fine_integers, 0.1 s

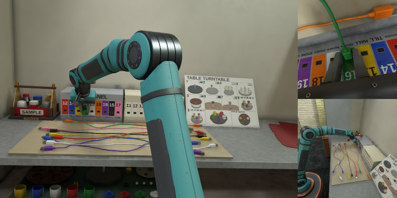R 920 227 65, 57 -9 -82, 17 99 0, 22. Camera -344 260 381, 94 -27 -19, -26 -96 6
92014,22730,6548,2111,25223,-621,2185

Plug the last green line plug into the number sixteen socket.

91288,22666,7273,2876,25167,-879,2185
